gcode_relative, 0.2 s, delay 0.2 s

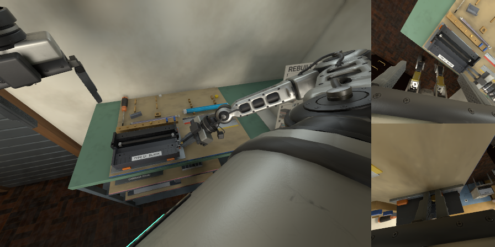R 319 -208 29, 30 64 -71, -90 43 0, 11. L 402 38 317, 0 0 -100, 0 -100 0, 110. Base. Head -38 51. Camera 100 -46 498, 50 -38 -78, -61 -79 0

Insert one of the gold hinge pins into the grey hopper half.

T1 G91 G1 X0.6 Y0.6 Z0.0 A0.0 B0.0 C0.0 S0.0
